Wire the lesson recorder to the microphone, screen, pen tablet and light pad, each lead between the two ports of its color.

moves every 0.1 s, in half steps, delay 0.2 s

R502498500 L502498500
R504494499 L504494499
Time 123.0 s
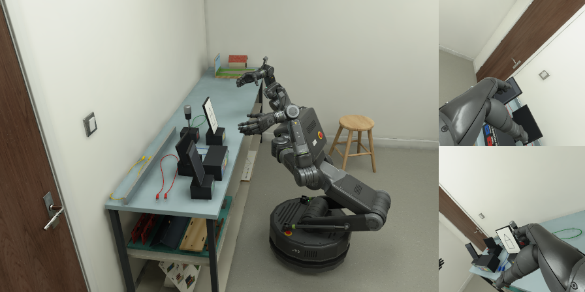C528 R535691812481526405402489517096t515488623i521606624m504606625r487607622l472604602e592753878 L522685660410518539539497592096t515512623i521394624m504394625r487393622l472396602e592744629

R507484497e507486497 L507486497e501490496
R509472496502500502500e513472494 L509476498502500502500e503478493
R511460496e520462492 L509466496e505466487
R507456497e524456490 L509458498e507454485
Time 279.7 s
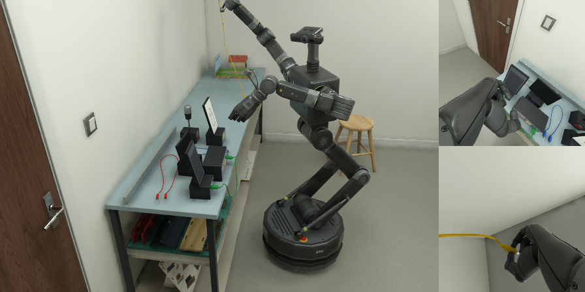C528 R503546892520458589419442491000t518536606i519557607m506545563r490543556l478542551e568633859 L511669643469570564569470566013t517473606i517433607m506456574r490459567l478461560e617651610

R483542462492482488500
R483542462492482488500
R481542460492482488500
R481544460492482486500
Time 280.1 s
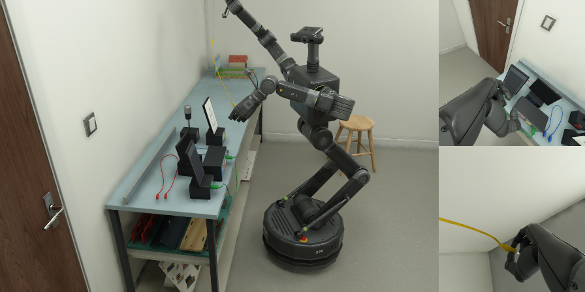C528 R498556883502462593416449481000t518536606i519557607m506545563r490543556l478542551e571638863 L511669643469570564569470566013t517473606i517433607m506456574r490459567l478461560e617651610

R480546457492482486500e498516508
R478550457490480488500e498522510
R476552455492480488500
R478556455492482488500
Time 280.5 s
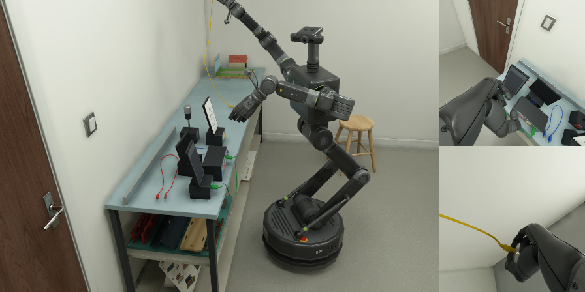C528 R494564876488467594415455474000t518536606i519557607m506545563r490543556l478542551e571641865 L511669643469570564569470566013t517473606i517433607m506456574r490459567l478461560e617651610

R481560453492482486500
R484566454492482486500
R486572455492480486500
R490576455490480488500
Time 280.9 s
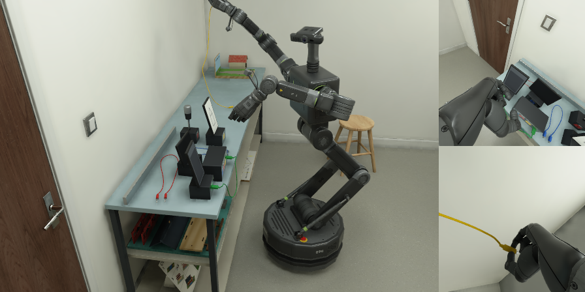C528 R489578865471475592415462463000t518536606i519557607m506545563r490543556l478542551e572646867 L511669643469570564569470566013t517473606i517433607m506456574r490459567l478461560e617651610

R494580458490482488500
R497582461492482486500
R501584462492482486500
R503586462492482488500
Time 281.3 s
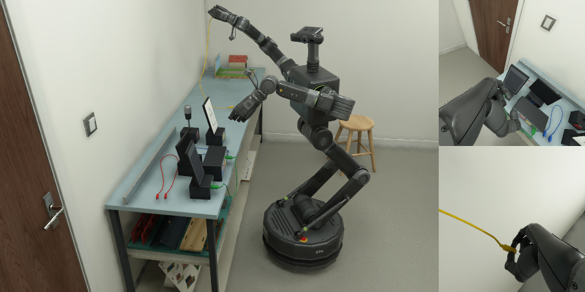C528 R487592857459482589417466455000t518536606i519557607m506545563r490543556l478542551e573650869 L511669643469570564569470566013t517473606i517433607m506456574r490459567l478461560e617651610

R505588462491480486500 L500500502
R505582464489478482500 L499504516502500498500
R508572467488478475500 L495510536503500496500
R511566474487478473500 L493516558505500495500
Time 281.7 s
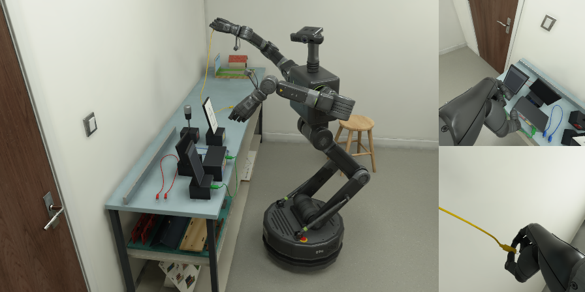C528 R487611849446491584421471446000t518536606i519557607m506545563r490543556l478542551e576658873 L511669643469570564569470566013t517473606i517433607m506456574r490459567l478461560e617651610

R514562478485476473500 L492522572507500493500
R516564483485476475500 L495528580508500491500
R519564485483478474500 L497528579508500489500e469478514
R521566488481478474500 L499528577510502490500e468476516
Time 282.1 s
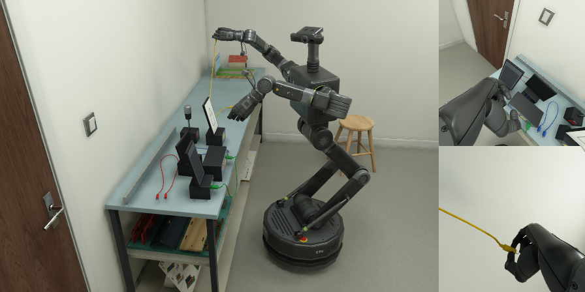C528 R489628842431511572427481434000t518536606i519557607m506545563r490543556l478542551e580667875 L510673656472568567567464565013t517473606i517433607m506456574r490459567l478461560e612648611

R521566486481478474500 L499526577512502488500
R520566483481480474500 L502528576512500488500
R518568481479482473500 L504528576512500488500
R514570478477484473500 L504528576512502488500
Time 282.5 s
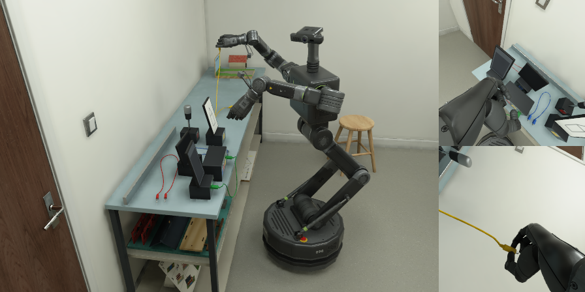C528 R492641840426530560434484426000t518536606i519557607m506545563r490543556l478542551e582674876 L510678670476566572565456562013t517473606i517433607m506456574r490459567l478461560e607645614

R513570476477486473500e514522501 L506528576515502487500e461486521
R512568472477488473500 L506526574515502487500
R510568467475490473500 L506526574515502487500
R508564461475492473500 L508526575515502487500
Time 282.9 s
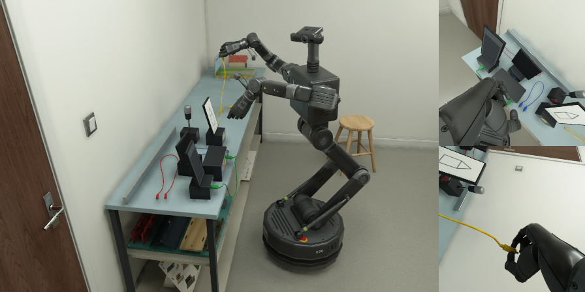C528 R496656835427551545440484421000t518536606i519557607m506545563r490543556l478542551e585681877 L510684686482561578561445557013t517473606i517433607m506456574r490459567l478461560e599642617

R506564456475494471500 L508526575515502487500
R503562452477496471500 L506526574514502489500e458494527
R502560447477496469500 L506526574514502489500e455496530
R501558443480498468500 L508526575516500489500e455500530
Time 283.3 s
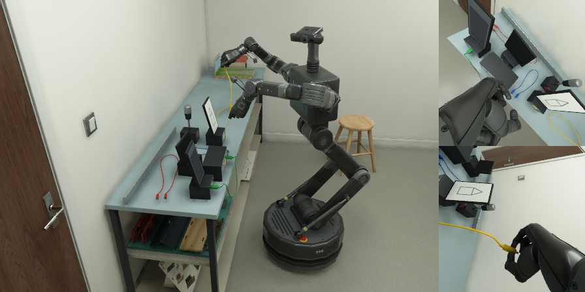C528 R498671827437571530442482421000t518536606i519557607m506545563r490543556l478542551e586683877 L512689703489554584556434550013t517473606i517433607m506456574r490459567l478461560e590641622

R501554441480502468500 L506526574516500489500e453506532
R504552438482504468500 L506528574514502489500e452504536
R505550434484504468500 L506528573514502491500
R507550430486504467500 L508528573514502491500
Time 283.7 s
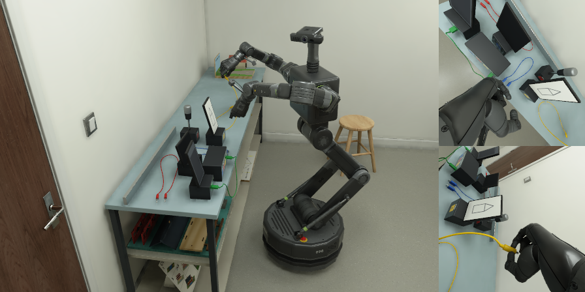C528 R499685814458589516437484424000t518536606i519557607m506545563r490543556l478542551e582675876 L513695721494544590550423541013t517473606i517433607m506456574r490459567l478461560e578641630

R512552427488504467500 L508530575514502491500
R517554424492504468500 L506532574514500491500
R523558423492504468500e448450472 L508536573514500491500
R527560424494504470500e445458467 L509538571512500492500
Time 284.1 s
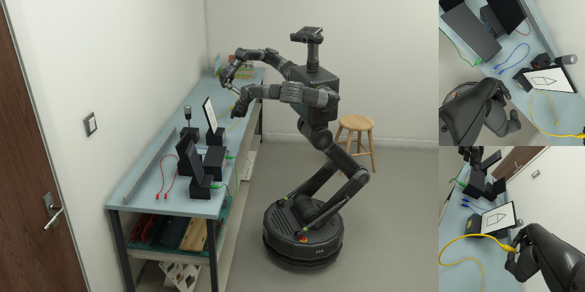C528 R501695802477597510433492426000t518536606i519557607m506545563r490543556l478542551e576666874 L514700735498536593545417534013t517473606i517433607m506456574r490459567l478461560e570643636

R531564423496504471500e442458462 L509540571512502492500
R535568423499504473500e439460458 L511542567514502492500
R536566428501504476500e437474455 L513546560514500491500
R531556443500502482500i506477478e450484462 L512540545512500492500
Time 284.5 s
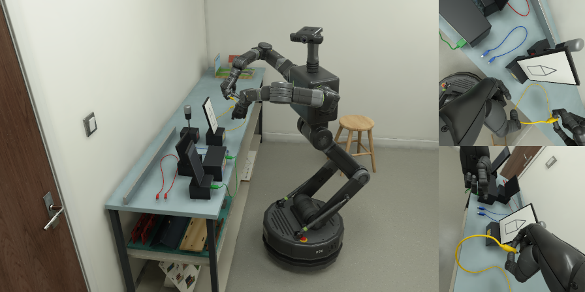C528 R507708786500600507430504429000t518536606i519557607m506545563r490543556l478542551e565656867 L515708751500528596540412526013t517473606i517433607m506456574r490459567l478461560e561647646

R524538460498500487500 L510530531509500496500
R514520478 L508514514
L504504503
L502498498
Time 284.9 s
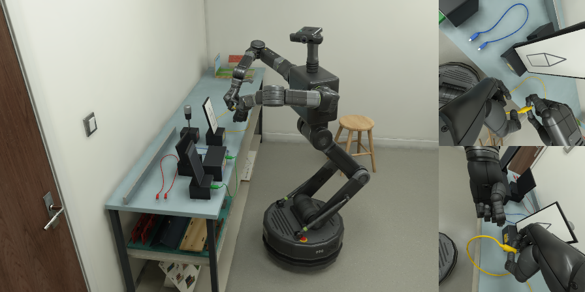C528 R514720774514599507430515430000t518536606i519557607m506545563r490543556l478542551e554651859 L517716761502520598535408518013t517473606i517433607m506456574r490459567l478461560e555653653

hold
hold
hold
hold
L501498494
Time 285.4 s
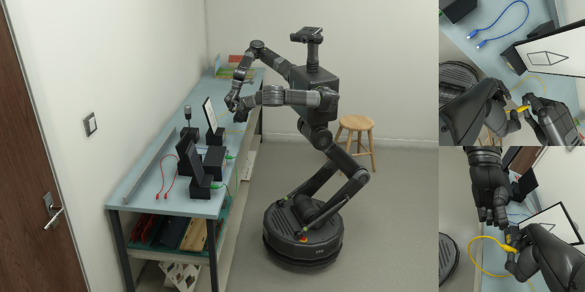C528 R514721773514599506431515430000t518536606i519557607m506545563r490543556l478542551e553651858 L517717762502519598535408517013t517473606i517433607m506456574r490459567l478461560e554653654

L502498492
hold
hold
hold
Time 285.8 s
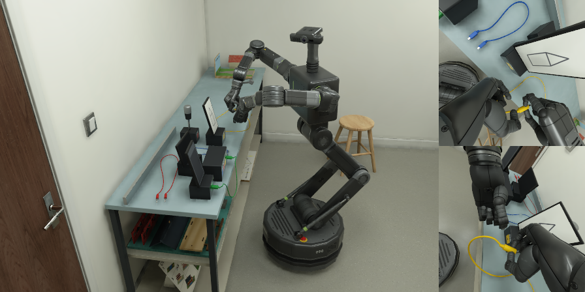C528 R514721774514599506431515430000t518536606i519557607m506545563r490543556l478542551e553651858 L517717761502519598535408517013t517473606i517433607m506456574r490459567l478461560e555653653

L503500515495496495500e493484527
L504500529490494488500e489472547
L505498538487492485500e487472557
L505500536488492488500e489484547
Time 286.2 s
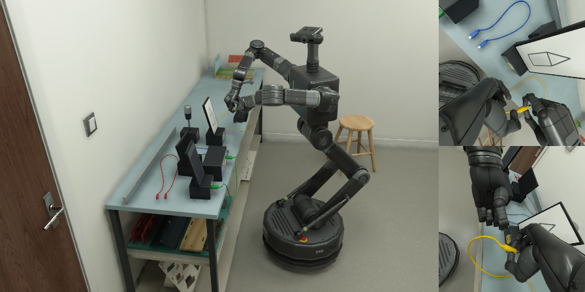C528 R514721773514599507431515430000t518536606i519557607m506545563r490543556l478542551e553651858 L517717764501522597531407521013t517473606i517433607m506456574r490459567l478461560e553650658

L504500533493496493500e489490545
L502506531e490494539
L501506525e492498531
L502504521r500501499e493502523
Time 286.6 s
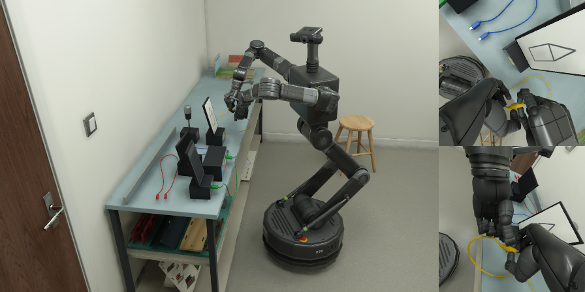C528 R514721774514599506431515430000t518536606i519557607m506545563r490543556l478542551e553651858 L517719771499528596524407527013t517473606i517433607m506456574r490459567l478461560e551648667

L501500515e495504515
L502500511
hold
hold
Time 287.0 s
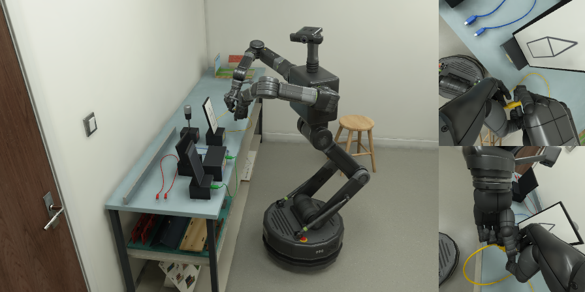C528 R514721774514599506431515430000t516536606i519557607m506545563r490543556l478542551e553651858 L517720774499528596524407527013t517473606i517433607m506456574r490460566l478461560e550648670

Rt506521489
hold
hold
Lt500497500i500503500
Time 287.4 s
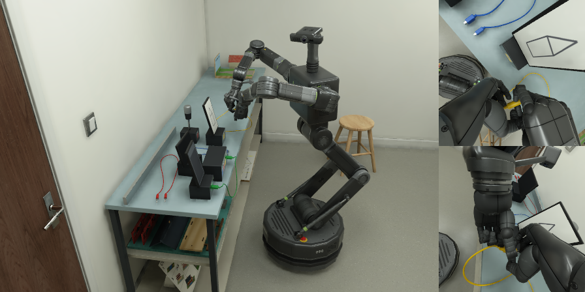C528 R514721774514599506431515430000t515536606i519557607m506545563r490543556l478542551e553651858 L517720774499528596524407527013t517473606i517433607m506456574r490460566l478461560e550648670

Lt500495500i500504500
Li500504501
Li500504500
Lt500498500i500505500
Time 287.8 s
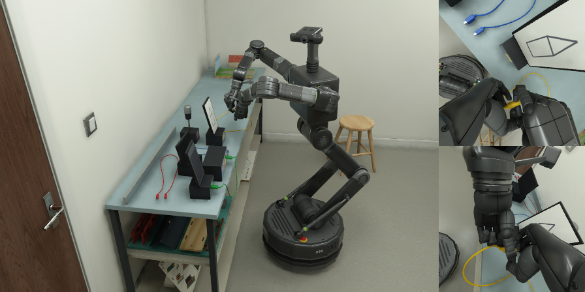C528 R514721774514599506431515430000t515536606i519556607m506545563r490543556l478542551e553651858 L517720774499528596524407527008t517469606i518436608m506456574r490460566l478461560e550648670

Lt500498500i501505500
Lt500497500i500505500
Rt507522489 Lt500497500i500505500
Lt500501500i500501500
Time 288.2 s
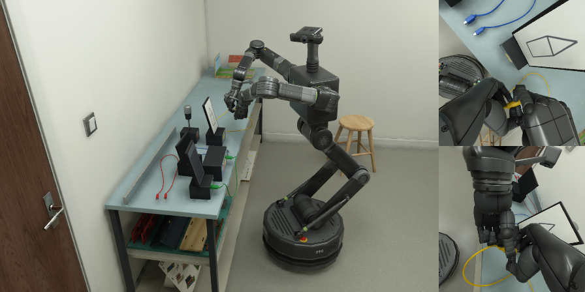C528 R514721774514599506431515430000t515536606i519556607m506545563r490543556l478542551e553651858 L517720774499528596524407527004t517468607i518441608m506456574r490460566l478461560e550648670

Lt501490495i502510494m500500499r500499499l501500498
L502496500500500500500t503480488i504519487m500500497r500500497
Lt504475484i506523483m500500497l501500497
Lt504476484m500500497r500500497
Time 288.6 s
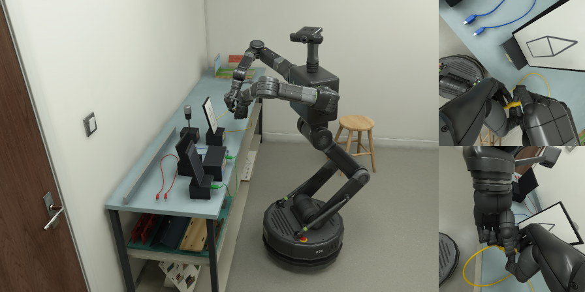C528 R514721774514599506431515430000t516535607i519556607m506545563r490543556l478542551e553651858 L518720774499528596524407527001t517466606i519444607m506456573r490460565l479461559e550648670

Li505522484m500500497r500500497l501500497
Lm500500497r500500497
Lt503476485m500500497r500500497l500500498
Lt503476484i505523483m500500497l500500498
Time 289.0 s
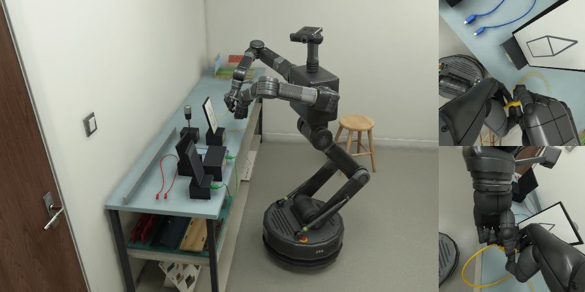C528 R514721774514599506431515430000t516535607i519556607m506545563r490543556l478542551e553651858 L518720774499528596524407527000t518465605i519444607m506456570r490460561l479461556e550648670

Lm500500497r500499497l500500498
Rt505518491i504482485
Rt501506498i501493496 Lt504476484m500500497l500499498
Rt500499500i500501500 Lr499499498
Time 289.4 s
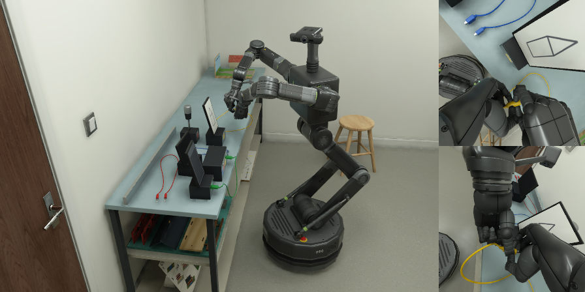C528 R514721774514599506431515430001t517535607i519556607m506545563r490543556l478542551e553651858 L518720774499528596524407528000t517464606i519444608m507456566r490459558l479461553e550648670

Rt500499500
Rt500499500i500502500
Rt501498500i500502500 Lm500499499r500499499l500499499
Rt500495501i499506500m500499502r500499501l500499501
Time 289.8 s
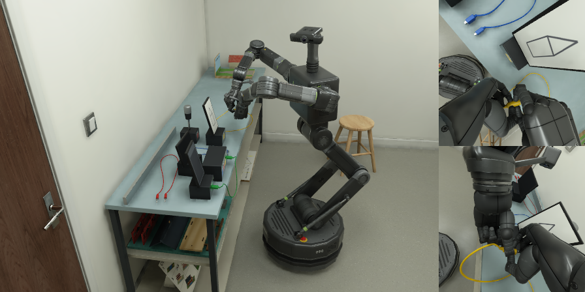C528 R514721774514599506431515430003t516533607i519558607m506545563r490543556l478542551e553651858 L517720774499528596524407527000t517464606i519444608m507456563r490458557l479460552e550648670

Rt501494500i499507500m500499505r500500503l500500503 Lt503479487i504521486r500499499l500499499
Ri499505500m500498507r500499504l501498505 Lt503483490i503517489m500499498r500499498l500499499
Rt501500499m500499507r500497505l501499503 Lt502487493i502513492
Rt501502499m500500506r500498506l501498504 Lt502488494i502513493m500500499
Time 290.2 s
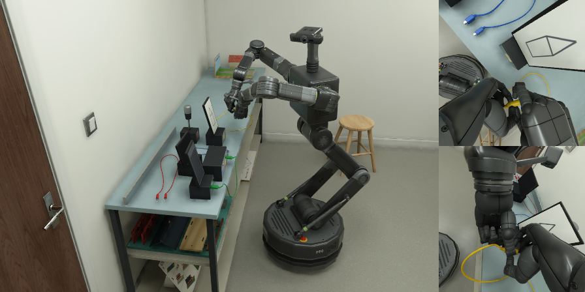C528 R514721773514599506431515430012t517527607i518565607m506544568r490542559l478541554e553651858 L517720775499528596524407527000t517465606i519444608m507455562r490457556l478458550e550648670

Ri500499500 Lm500501501r499500500
Rr500501503l501499503
Rm500500501r500500502l500500502
hold
